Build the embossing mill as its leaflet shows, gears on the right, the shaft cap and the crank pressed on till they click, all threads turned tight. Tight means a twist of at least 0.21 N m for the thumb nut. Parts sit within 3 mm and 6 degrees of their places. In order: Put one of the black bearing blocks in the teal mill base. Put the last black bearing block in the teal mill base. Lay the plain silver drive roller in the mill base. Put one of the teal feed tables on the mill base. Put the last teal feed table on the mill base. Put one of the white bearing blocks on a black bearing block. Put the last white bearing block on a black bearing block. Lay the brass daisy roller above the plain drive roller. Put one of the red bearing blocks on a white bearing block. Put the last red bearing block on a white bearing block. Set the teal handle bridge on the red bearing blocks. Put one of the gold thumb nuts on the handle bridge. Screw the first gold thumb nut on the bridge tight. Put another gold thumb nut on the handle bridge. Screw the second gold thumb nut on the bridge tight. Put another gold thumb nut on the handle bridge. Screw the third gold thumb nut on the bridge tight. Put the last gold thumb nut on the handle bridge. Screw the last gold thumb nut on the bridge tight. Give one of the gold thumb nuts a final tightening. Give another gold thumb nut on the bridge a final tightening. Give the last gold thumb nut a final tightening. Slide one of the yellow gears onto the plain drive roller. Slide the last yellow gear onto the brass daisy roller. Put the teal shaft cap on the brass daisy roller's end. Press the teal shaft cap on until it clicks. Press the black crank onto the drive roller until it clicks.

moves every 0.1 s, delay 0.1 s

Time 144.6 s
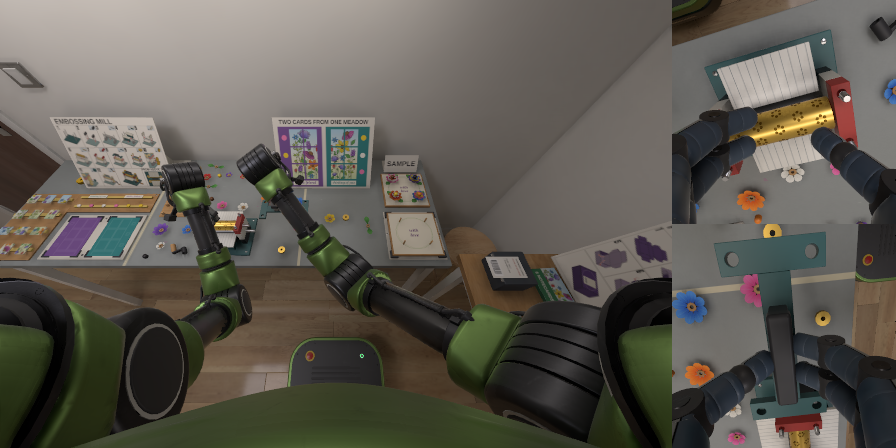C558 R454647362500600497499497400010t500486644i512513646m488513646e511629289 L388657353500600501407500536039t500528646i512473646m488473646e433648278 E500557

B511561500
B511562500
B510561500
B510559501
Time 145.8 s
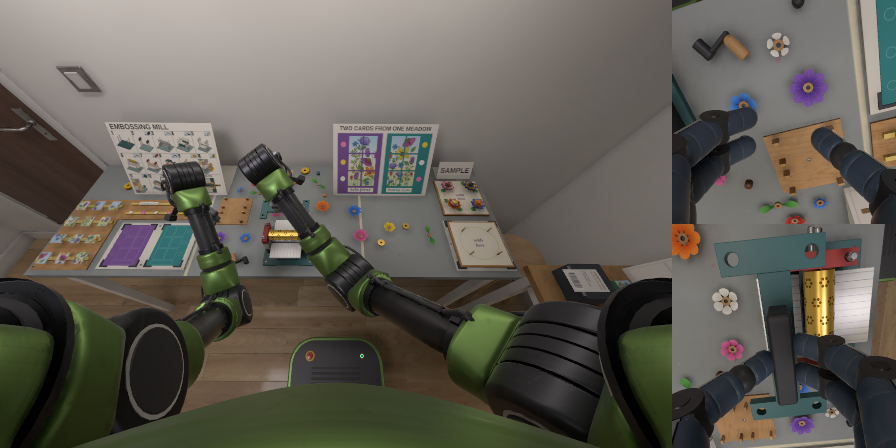C558 R456647362500600497499497400010t500486644i512513646m488513646e510630290 L389657353501600501407500536039t500528646i512473646m488473646e431648278 E500557

hold
hold
hold
hold
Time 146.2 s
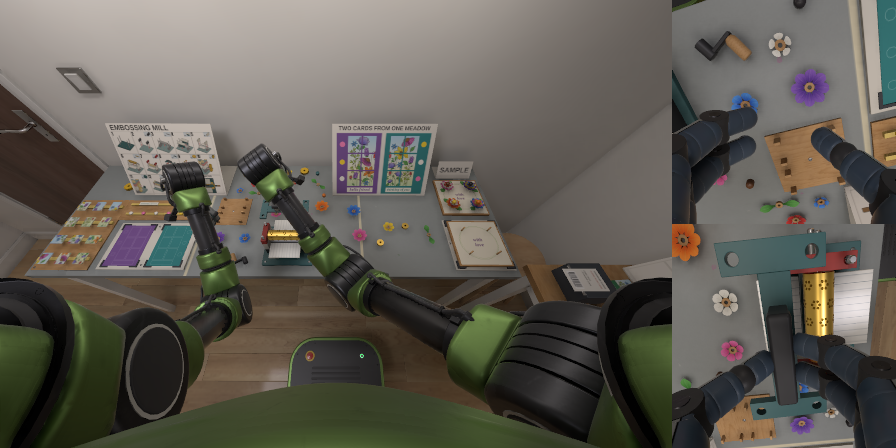C558 R454647362500600497499497400010t500486644i512513646m488513646e508629290 L388657353500600501407500536039t500528646i512473646m488473646e430648279 E500557

hold
Rt500516494i500484494
hold
hold
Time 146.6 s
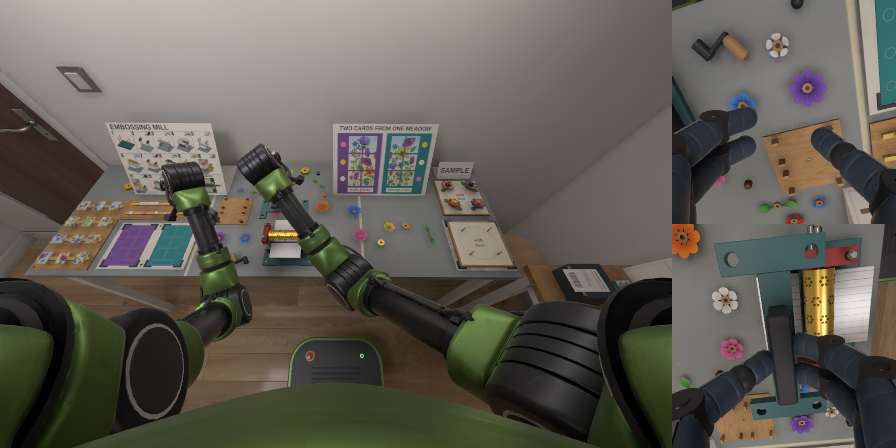C558 R455647362500600498499498400010t500485645i512513646m488513646e508629290 L388657353500600501407500536039t500528646i512473646m488473646e430648279 E500557

hold
R501499499
hold
R501499497
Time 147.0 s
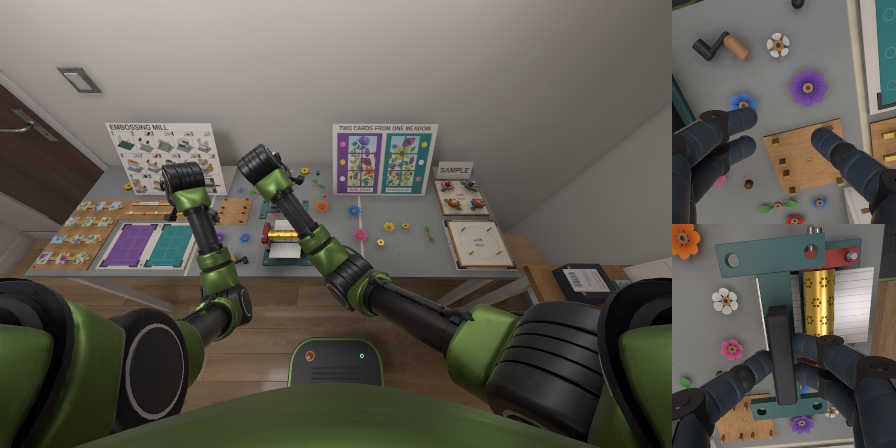C558 R455647362500600498499498400010t500485645i512512647m488513646e508629290 L388657353500600501407500536039t500528646i512473646m488473646e430648279 E500557

R500503486
R498509473
R497519466
R497527466
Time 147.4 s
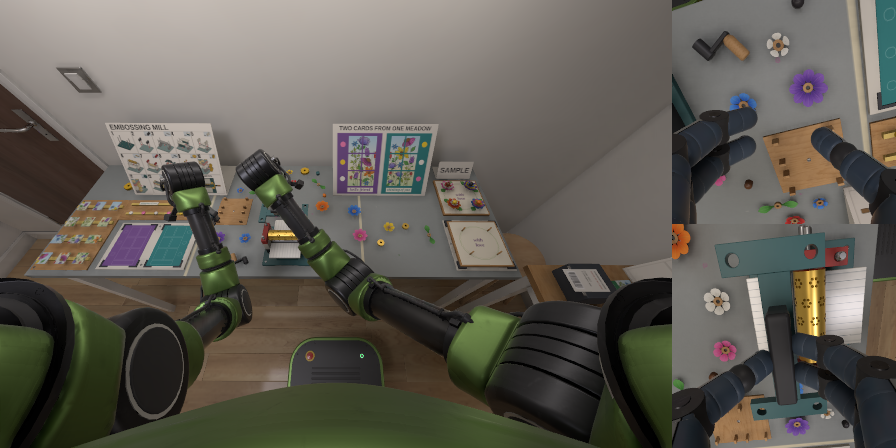C558 R454649356500600498499498400010t500485645i512512647m488513646e509633286 L388657353500600501407500536039t500528646i512473646m488473646e430648279 E500557

R498523476
R499514487
hold
hold
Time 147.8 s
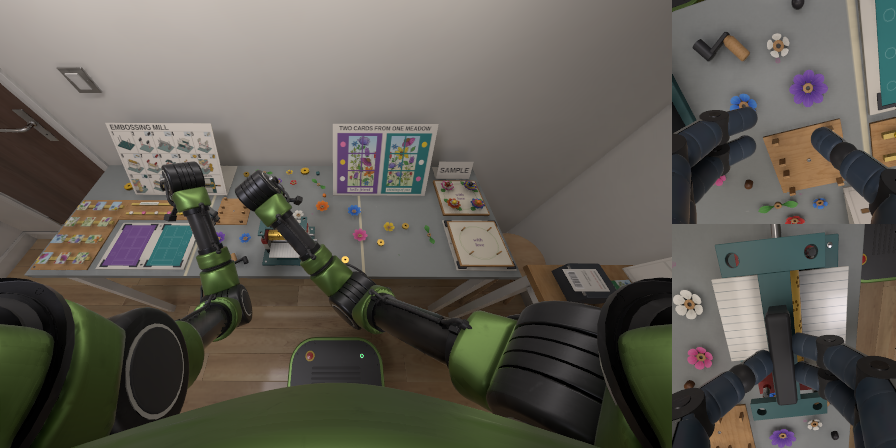C558 R453656351500600498499498400010t500485645i512512647m488513646e511637281 L388657354500600501407500536039t500528646i512473646m488473646e430648279 E500557

hold
hold
R502502497500500499500
R502506496
R501509496499501498500
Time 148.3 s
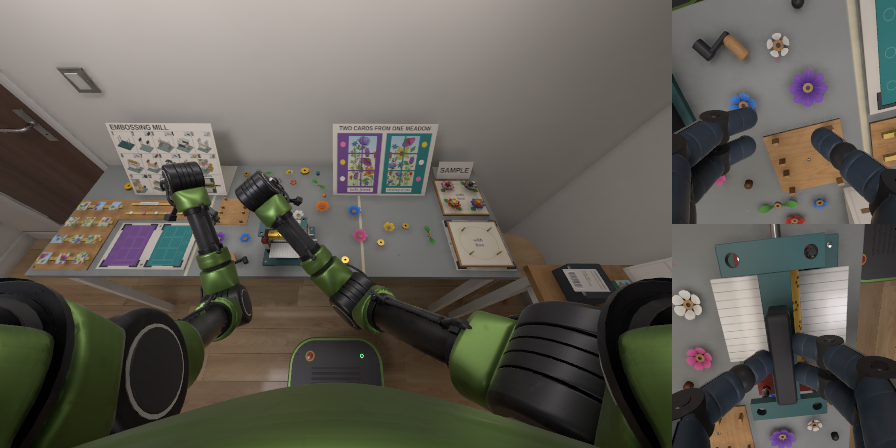C558 R453656350500600498499498400010t500485645i512512647m488513646e511637281 L388657354500600501407500536039t500528646i512473646m488473646e430648279 E500557

R501509497
R501507498
R501505499
hold
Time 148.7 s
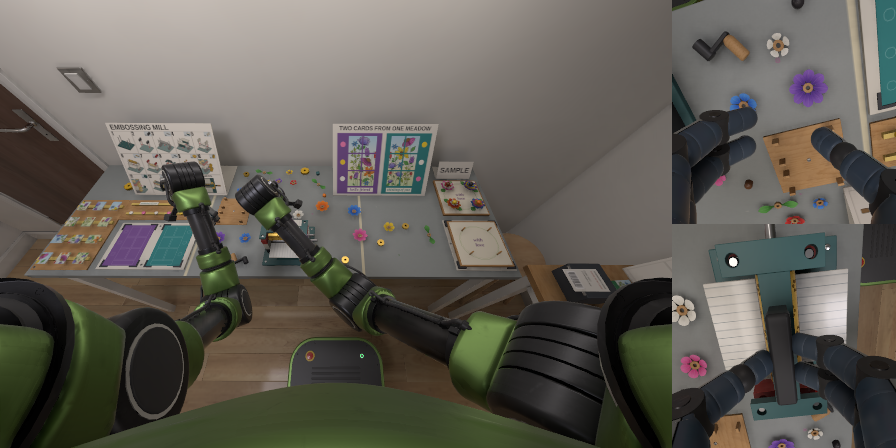C558 R453659350502600497498497400010t500485645i512512647m488513646e511637280 L388657354500600501407500536039t500528646i512473646m488473646e430648279 E500557

hold
hold
R500500499
R500501499
R500503499
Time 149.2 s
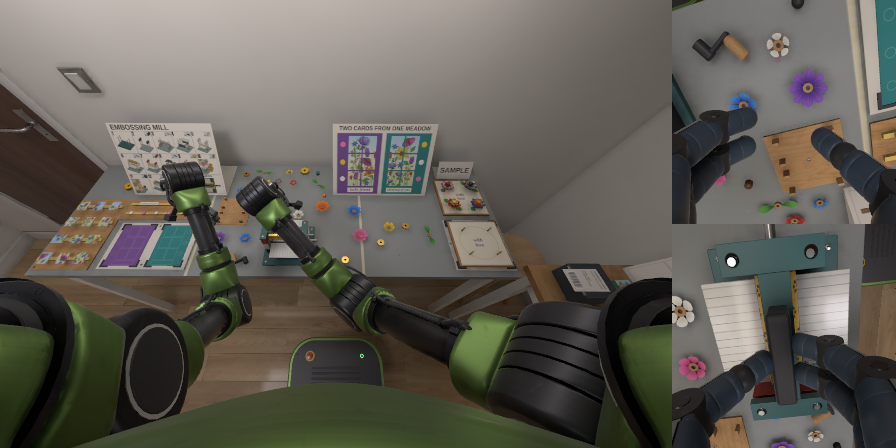C558 R453660350502600497498497400010t500485645i512512647m488513646e511637280 L388657354500600501407500536039t500528646i512473646m488473646e430648279 E500557

R500504499
R500504499
R501503499
R501501499
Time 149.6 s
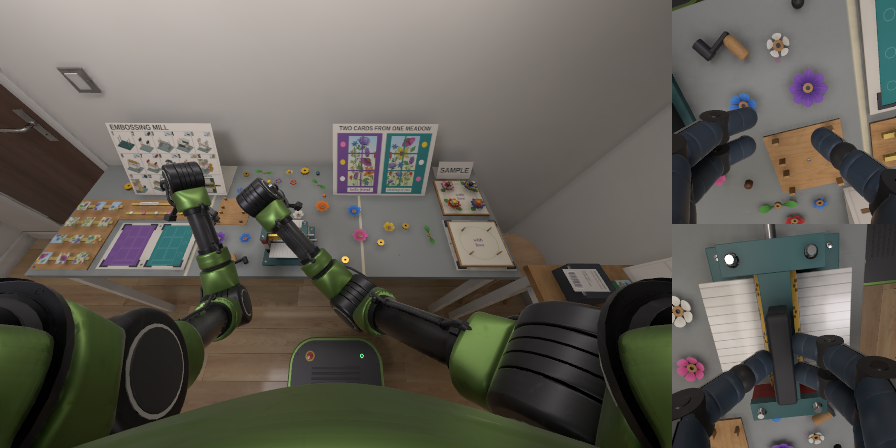C558 R453662350502600497498497400010t500485645i512512647m488513646e511637280 L388657354500600501407500536039t500528646i512473646m488473646e430648279 E500557

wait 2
R501501499t500509497i500492497m500493498
Rt500499500i500499500m500499500
Rt500498500i500501500m500501500
Rt500497500i500503500m500503500
Rt500497500i500504500m500504500
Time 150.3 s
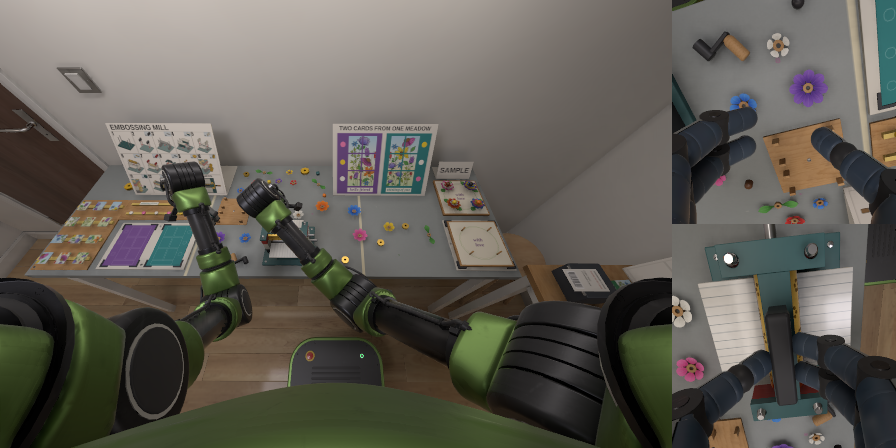C558 R453662350502600497498497400014t500483645i512514647m488514647e511638280 L388657354500600501407500536039t500528646i512473646m488473646e430648279 E500557

hold
Ri500504500m500503500
Rm500502500
Rt500499500m500502500 L505500500500499499500
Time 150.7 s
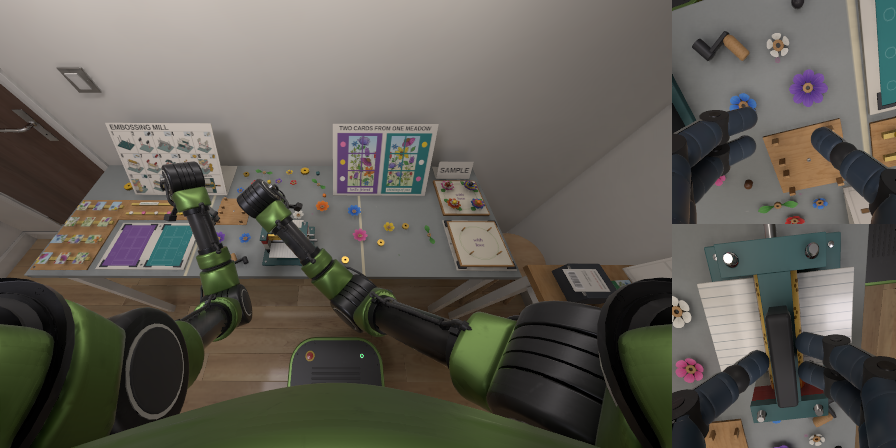C558 R453662350502600497498497400020t500480645i512518647m488518647e511638280 L388657354500600501407500536039t500528646i512473646m488473646e430648279 E500557

L512502502501497496500
L526505507502493491500
L543509513503488485500
R501498499 L558511520504483480500
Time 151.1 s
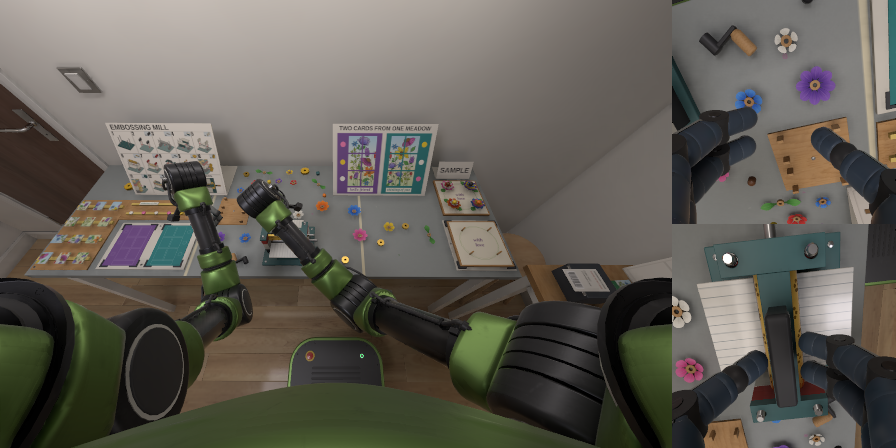C558 R453662350502600497498497400022t500480645i512519647m488519647e512638280 L393658355506600502405505532039t500528646i512473646m488473646e431648280 E500557

R502496499 L568511527506478477500
R509483499500501500500 L572509535508476476500
R520463500501504500500 L572506542510475477500
R538456500501509500500 L571504546511475478500
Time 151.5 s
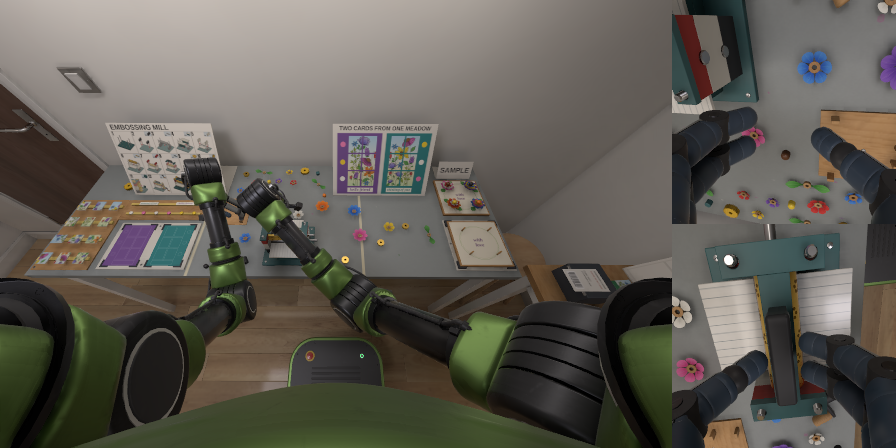C558 R454660350502600497498497400023t500480645i512519647m488519647e512637281 L415662365529595513404528510039t500528646i512473646m488473646e434647283 E500557

R557466501501514500500 L572502547511473479500
R574483501500517500500 L573501546510471478500
R584494501500519499500 L576500543507469477500
R588498501500520499500 L577501539504466476500
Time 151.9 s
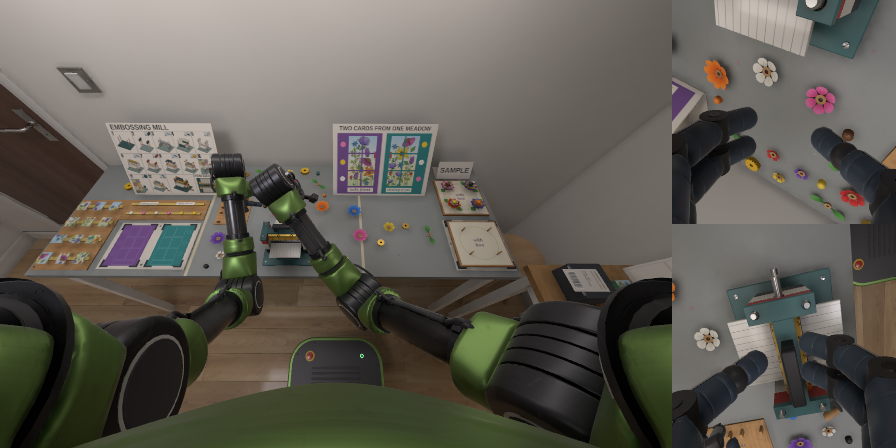C558 R472649350501600498483498402023t500480645i512519647m488519647e519641281 L439663381543583535415550486039t500528646i512473646m488473646e439645287 E500557

R589499501501521499500 L578502535501464475500
R589500500501522499500 L578504529498461475500
R590500500501522499500 L576507522494460476500
R590500501500522499500 L574510513490460478500
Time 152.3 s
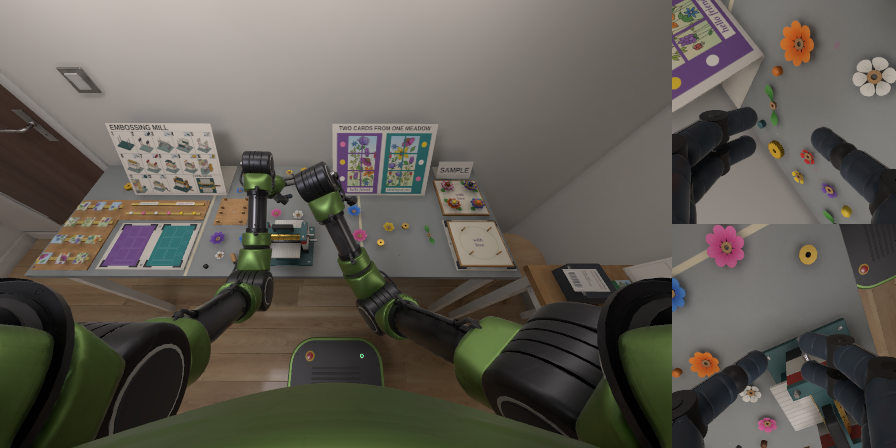C558 R500649351500600499460499408023t500480645i512519647m488519647e531647278 L464664393545571554443570456039t500528646i512473646m488473646e446643290 E500557

R590500501500521499500 L571513505486460480500
R590500501500521499500 L569516496483460482500
R590500501501521499500 L566519487480460485500
R589500500501521499500 L564522477477460488500
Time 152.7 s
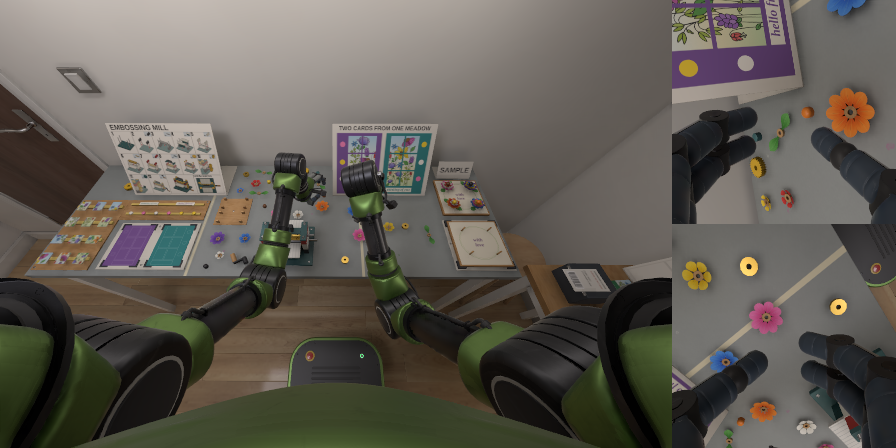C558 R533649352500600499437499422023t500480645i512519647m488519647e542649276 L490669394532572561492567426039t500528646i512473646m488473646e454641292 E500557

R589499500501521499500 L562524467473460491500
R589500500500521499500t500492500i500508500m500508500 L560524457471461494500
R589500501500521499500 L557523448469462497500
R585508501501521499500 L556522442469462499500
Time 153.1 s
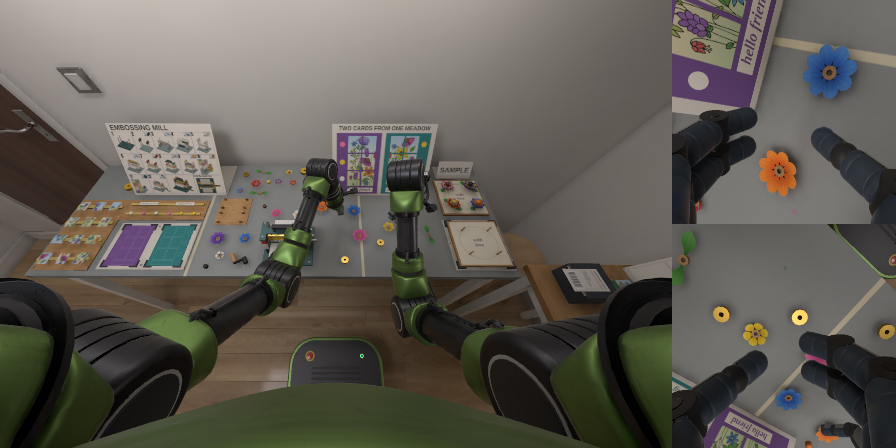C558 R562649352500600499420499439032t500474645i512524647m488524647e551650277 L509678382513588546533540415039t500528646i512473646m488473646e464639293 E500557

R579521501501519499500 L557518439469462500500
R564526500501516499500 L560513441471462500500
R546520500500511499500 L562509444474462498500
R527509500501507499500 L558506453478465497500
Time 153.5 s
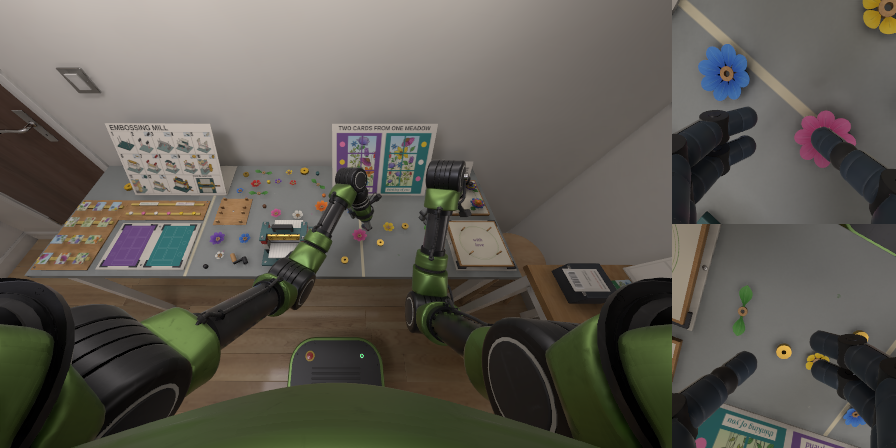C558 R583655353499600500411499455038t500472645i512527647m488527647e558650275 L526683364500598521564516425039t500528646i512473646m488473646e472637292 E500557

L549503463483471496500
R503500499 L534501475488479497500
L519500486
L508499494497494498500
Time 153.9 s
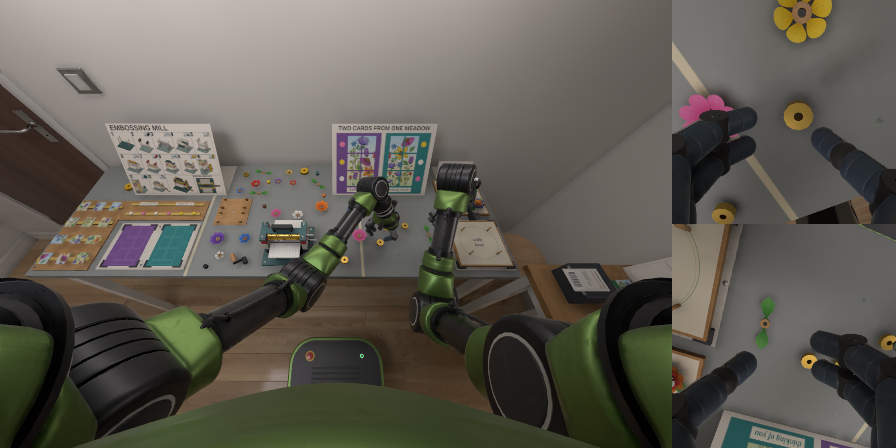C558 R588657353500600500409500458038t500472645i512527647m488527647e559650275 L542685352499600501585501448039t500528646i512473646m488473646e477636290 E500557

hold
hold
hold
hold
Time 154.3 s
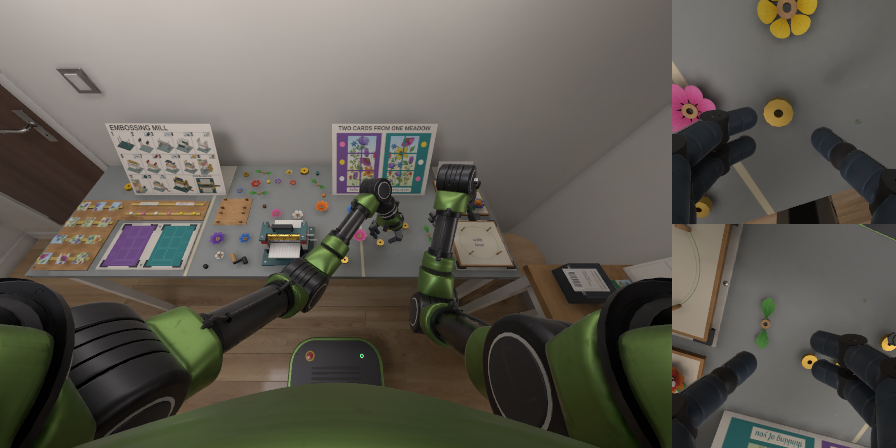C558 R588657353500600501409500458038t500472645i512527647m488527647e559650275 L543685351500600500587500450039t500528646i512473646m488473646e477636290 E500557

hold
L498500499
R497499500 L497500499
hold
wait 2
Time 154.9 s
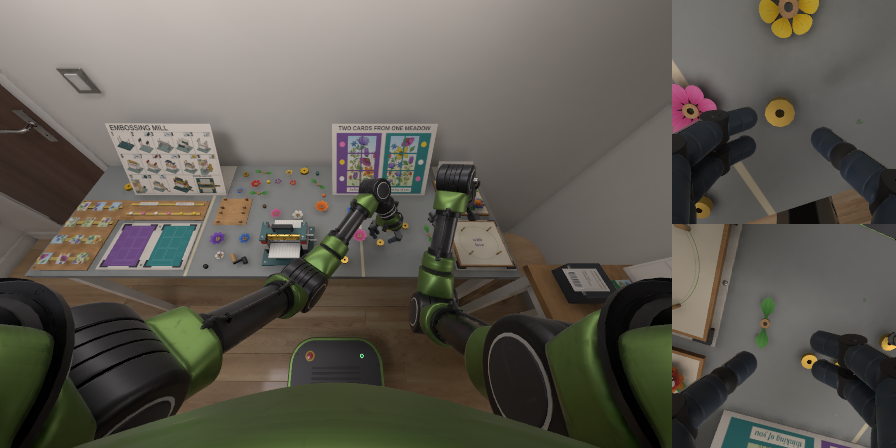C558 R587657353500600501409500458038t500472645i512527647m488527647e559650275 L542685351500600500586500450039t500528646i512473646m488473646e477636290 E500557

hold
L499502499
L498505500
L498512500
L498518500
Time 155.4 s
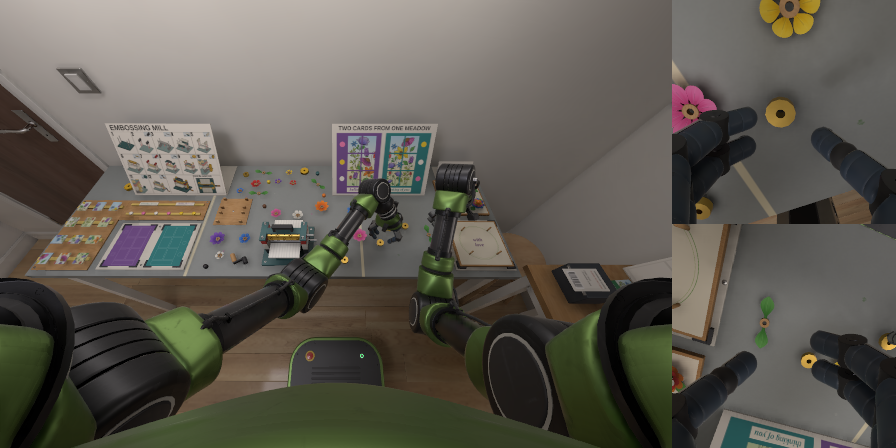C558 R587657353500600501409500458038t500472645i512527647m488527647e558650275 L542686352500600500586500450039t500528646i512473646m488473646e476636290 E500557

L499522499
L499523499
L499518499
L499513499501500500500
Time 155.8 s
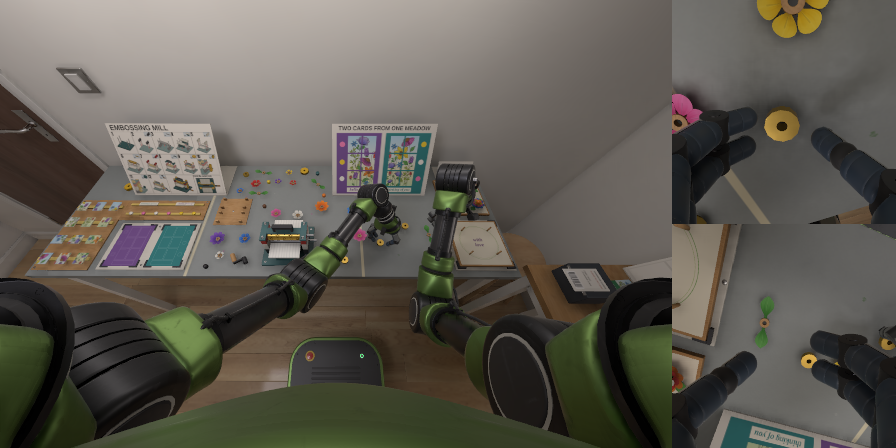C558 R587657353500600501409500458038t500472645i512527647m488527647e558650275 L542693352500600500587500450039t500528646i512473646m488473646e476636290 E500557

hold
hold
hold
Lt500495500i500504500m500504500
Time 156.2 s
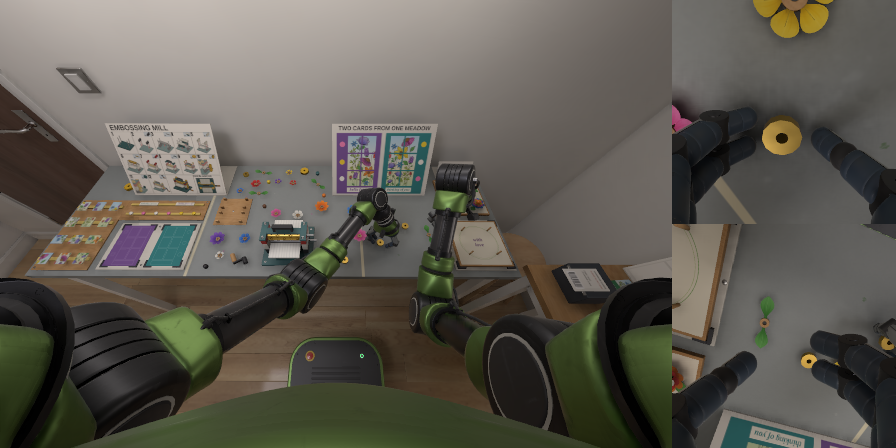C558 R587657353500600501409500458038t500472645i512527647m488527647e558650275 L542696352500600500586500450039t500528646i512473646m488473646e476636290 E500557

Lt500487500i500512500m500512500
hold
Lt500488500i500512500m500512500
Lt500499500i500502500m500499500
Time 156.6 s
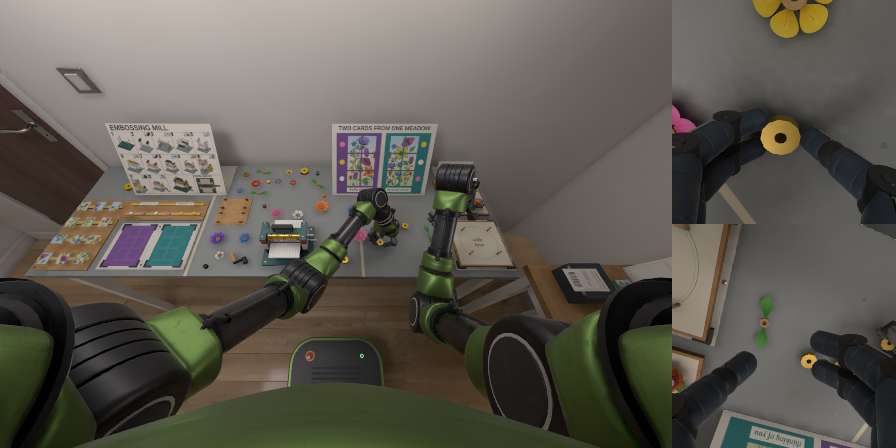C558 R587657353500600501409500458038t500472645i512527647m488527647e558650275 L542695352500600500586500450020t500519647i512482647m488481647e476636290 E500557

Lt500495498i500502499m500502499
Lt500492496i500504498m500505498
Lt500494497i500503498m500505498
Lt500495498
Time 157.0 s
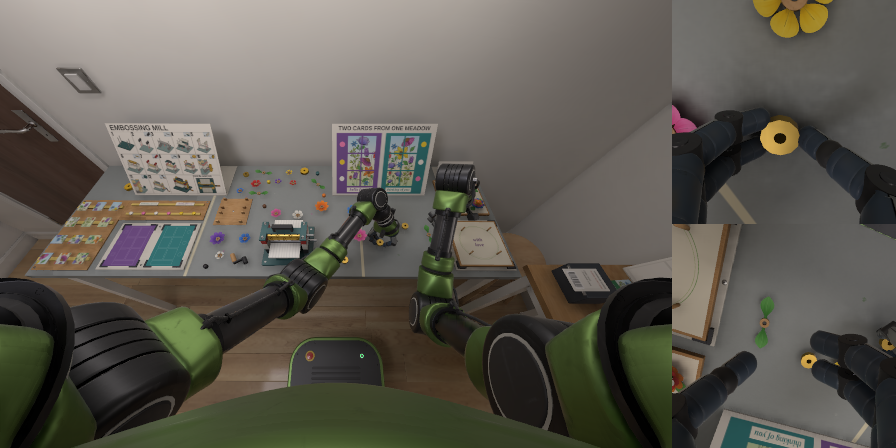C558 R587657353500600501409500458038t500472645i512527647m488527647e558650275 L542696352500600500586500450020t500518645i512482647m488481647e476636290 E500557

hold
hold
L498491499
L495482498500498500500
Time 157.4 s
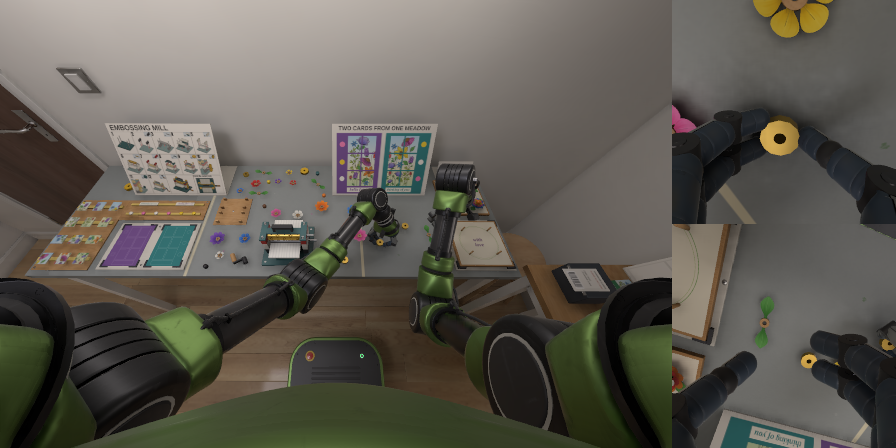C558 R587657353500600501409500458038t500472645i512527647m488527647e558650275 L542695352500600500586500450020t500518645i512481646m488481647e476636290 E500557

L484467497500492500500
L469457495500483500500
L449452494500472500500
L432453491500463500500i500504499
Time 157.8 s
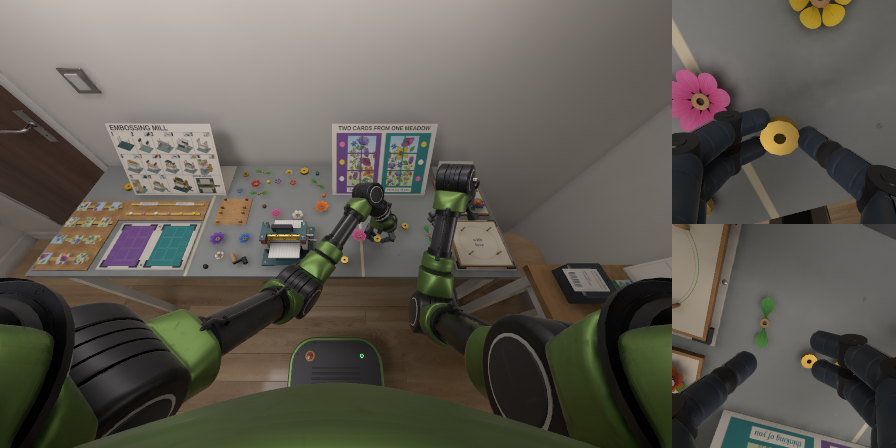C558 R587657353500600501409500458038t500472645i512527647m488527647e558650275 L534683351500600501593500464020t500518645i512481646m488481647e470641285 E500557

L420455489500457500500t500494498m500506498
L415456488500454500500i500505499
L414458488499453500500
L414462488499453500500
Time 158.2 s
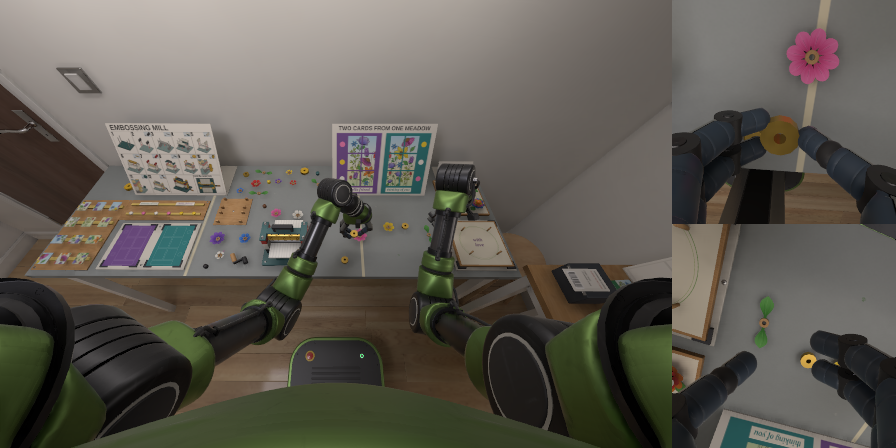C558 R587657353500600501409500458038t500472645i512527647m488527647e559650276 L508669348500600501599500513020t500518645i512482646m488481647e457650274 E500557

L414472489499453500500
L415482489500454501500
L424491490500458501500
L437496491500465501500
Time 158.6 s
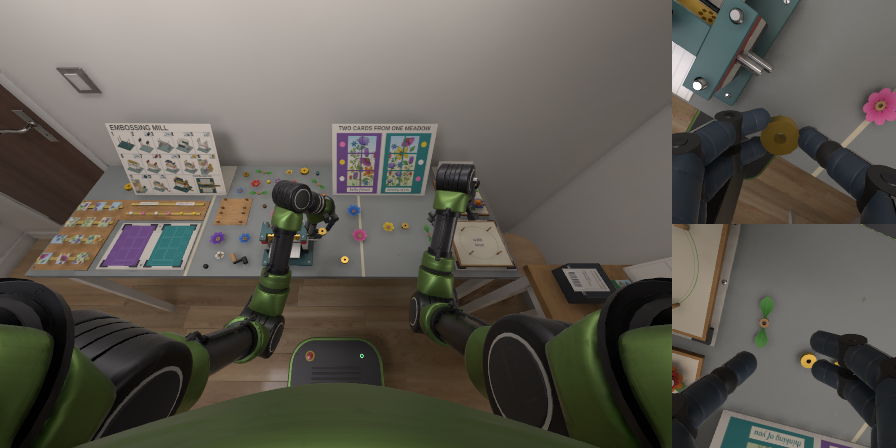C558 R587657353500600501409500458038t500472645i512527647m488527647e559650276 L481661345501600500580499560020t500518645i512482647m488481646e448654264 E500557

L458498494500476501500
L475499497500486501500
hold
L496500499
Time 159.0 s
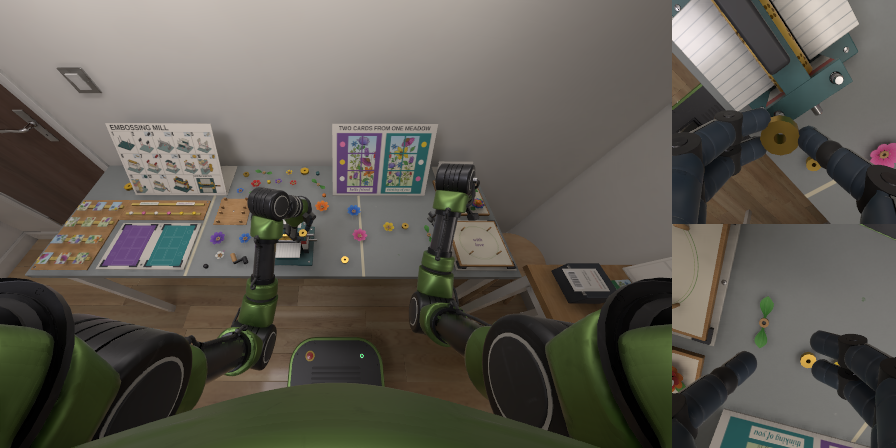C558 R587657353500600501409500458038t500472645i512527647m488527647e559650276 L470661343501600500565499576020t500518645i512482647m488481646e446655260 E500557

hold
hold
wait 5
L501504500
L501507500499500501500
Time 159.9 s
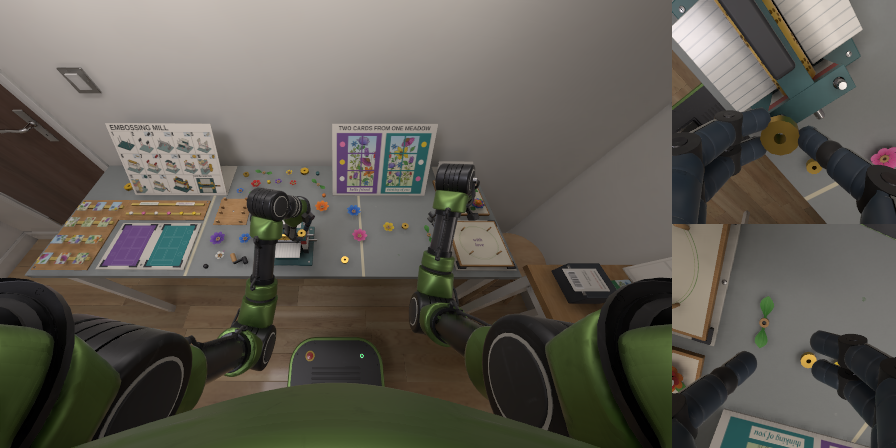C558 R587657353500600501409500458038t500472645i512527647m488527647e559650276 L470661343500600500565500576020t500518645i512482647m488481646e446655260 E500557

L501510500
L501508500499502501500
L500506499500511500500
L500503499500522500500
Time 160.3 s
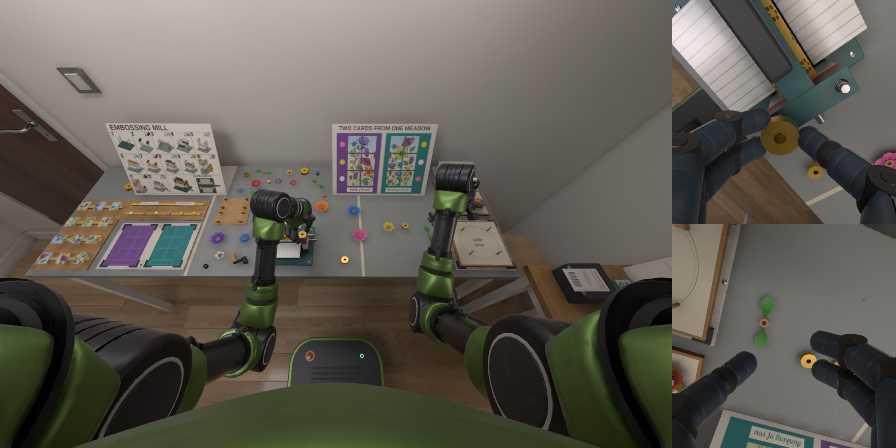C558 R587657353500600501409500458038t500472645i512527647m488527647e559650276 L470664344499600499567501574020t500518645i512482647m488481647e446655259 E500557

L500500498500538500500
L501500498500548500500
L500500498500547500500
L500500499500538499500t500495499
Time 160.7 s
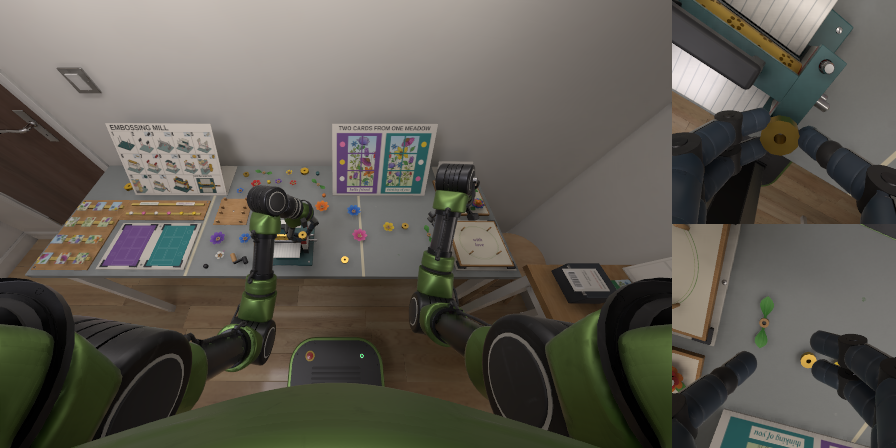C558 R587657353500600501409500458038t500472645i512527647m488527647e559650276 L470665343498600500593502536019t500518645i512482647m488481646e445654264 E500557

L500500499500523499500i500505498
Lt500494498
hold
hold
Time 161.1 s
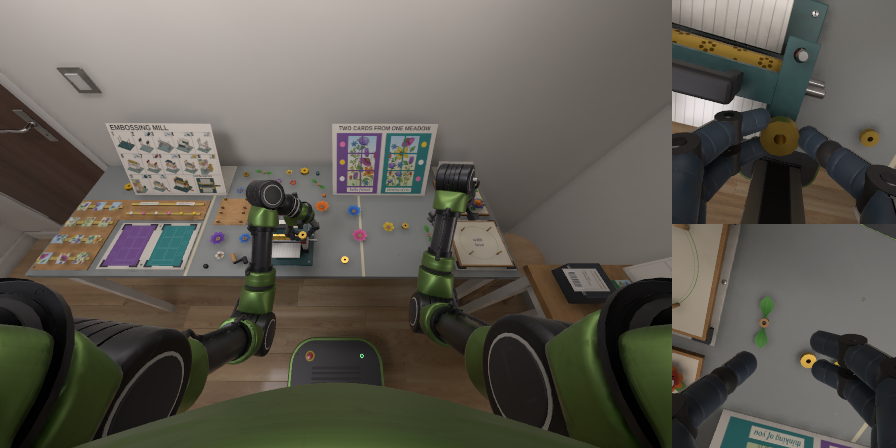C558 R587657353500600501409500458038t500472645i512527647m488527647e559650276 L470665343499600500599501516019t500518645i512482646m488481646e445653267 E500557

Lm500506498
R500499499
Lt500497499i500503499m500503499
L499499499t500501500i500501500m500501500
L498499499500500499500t500502500i500498500m500499500
Lt500503500i500497500m500497500
L499499499500493499500t500503500i500496500m500496500
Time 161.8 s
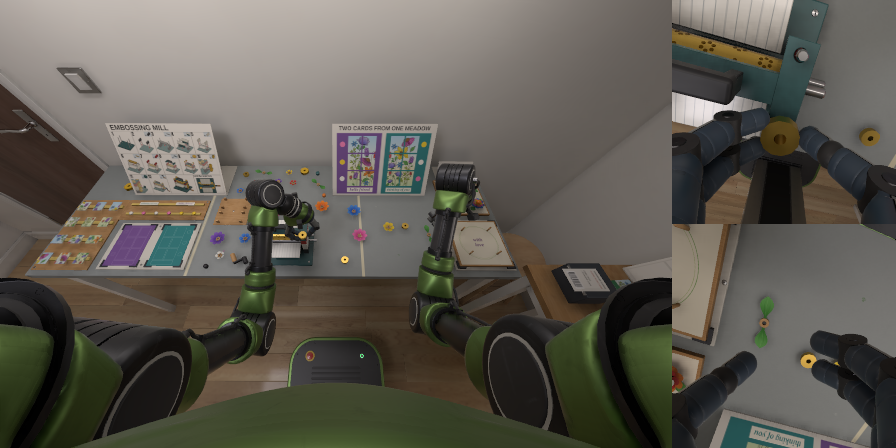C558 R587657353500600501409500458038t500472645i512527647m488527647e559650276 L470665343499600500599501517022t500520646i512481646m488480646e445653267 E500557

L499499499500481500500t500503500m500496500
L499500499500464500500t500504500m500499500
L499500499500448500500
L499500498501442500500i500499500
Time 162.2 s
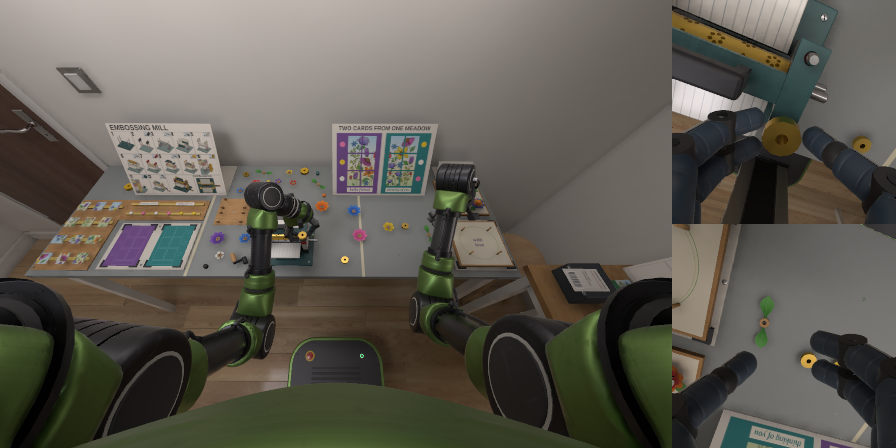C558 R587657353500600501409500458038t500472645i512527647m488527647e559650276 L470665343500600499592501540030t500523646i512477646m488476646e445654262 E500557

L497499495501446500500
L496499494502460500500
L497499495501477500500
L499499497501490500500
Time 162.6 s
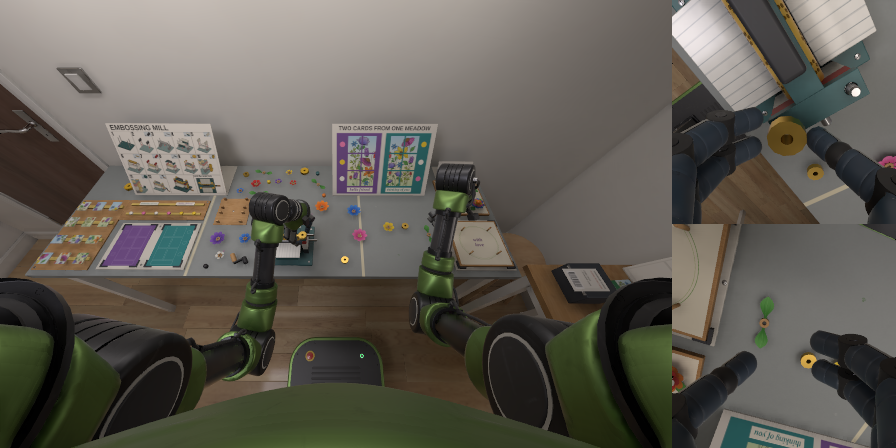C558 R587657353500600501409500458038t500472645i512527647m488527647e559650276 L469665342500600500555500583032t500526646i512477647m488477646e445656256 E500557

L499499498
Lt500498500
hold
hold
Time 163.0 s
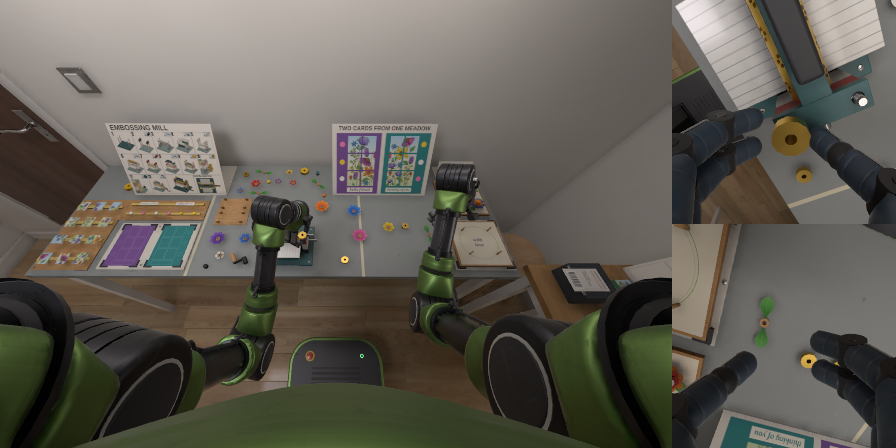C558 R587657353500600501409500458038t500472645i512527647m488527647e559650276 L469664342500600500551500586032t500526646i512477647m488477646e445656255 E500557

Lt500497499
L501500496
L505500490
L506500484t500496499
L505500479
L499500477
